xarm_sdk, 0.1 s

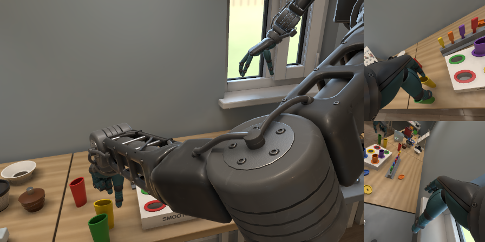R 354 -379 293, 0 0 -100, 91 42 0, 96, tips 15 -12 123, 21 106 124, 4 106 125, -13 107 122. L 559 318 127, 0 1 -100, -86 51 0, 28, tips 15 -17 124, 15 -77 126, 6 -43 74, -10 -41 66. Base. Camera 150 740 568, 41 -82 -40, -90 -43 -4
right.set_servo_cartesian([354.3, -378.6, 293.0, -179.9, -0.2, 114.7])
right.set_gripper_position(850)
right.move_thumb(14.9, -12.0, 123.1)
right.move_index(21.1, 105.6, 124.2)
right.move_middle(4.0, 106.3, 125.3)
right.move_ring(-12.5, 106.7, 121.6)
left.set_servo_cartesian([558.6, 317.8, 126.6, 179.9, 0.4, -120.4])
left.set_gripper_position(250)
left.move_thumb(14.8, -16.8, 124.4)
left.move_index(15.1, -76.9, 125.8)
left.move_middle(6.1, -43.3, 74.2)
left.move_ring(-9.7, -40.5, 65.9)
base.move(0.0, 0.0, 0.0)

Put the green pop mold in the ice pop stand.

right.set_servo_cartesian([354.5, -378.5, 293.0, -179.9, -0.1, 114.7])
left.set_servo_cartesian([571.3, 351.9, 121.6, 179.9, 0.4, -116.9])
left.set_gripper_position(252)
left.move_thumb(14.8, -16.9, 124.4)
left.move_index(15.0, -77.4, 125.8)
left.move_middle(6.1, -43.1, 73.6)
left.move_ring(-9.8, -40.1, 65.2)
base.move(-0.1, -0.1, 0.0)
